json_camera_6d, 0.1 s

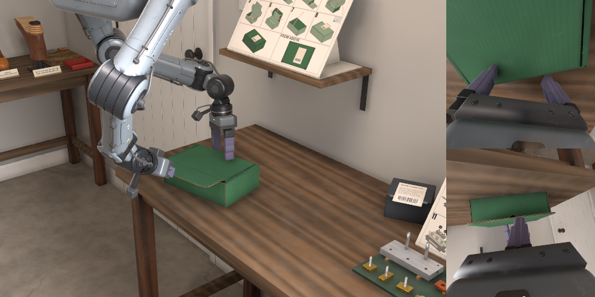R -153 66 1628, 39 22 90, -88 -20 43, 0. L -1 10 1806, 4 95 30, -38 -26 89, 93. Base. Camera 850, 0 -91 -42
{"right": {"position": [-0.153, 0.066, 1.628], "rotation": [-0.269, 0.956, -0.116, -0.882, -0.196, 0.429], "gripper": 0.000}, "left": {"position": [-0.001, 0.010, 1.806], "rotation": [-0.926, 0.145, -0.349, -0.376, -0.260, 0.889], "gripper": 0.093}, "base": [0.000, 0.000, 0.000]}

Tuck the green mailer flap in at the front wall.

{"right": {"position": [-0.148, 0.072, 1.636], "rotation": [-0.269, 0.956, -0.116, -0.882, -0.196, 0.429], "gripper": 0.000}, "left": {"position": [0.000, 0.012, 1.806], "rotation": [-0.924, 0.150, -0.352, -0.381, -0.266, 0.886], "gripper": 0.093}, "base": [0.000, 0.000, 0.000]}
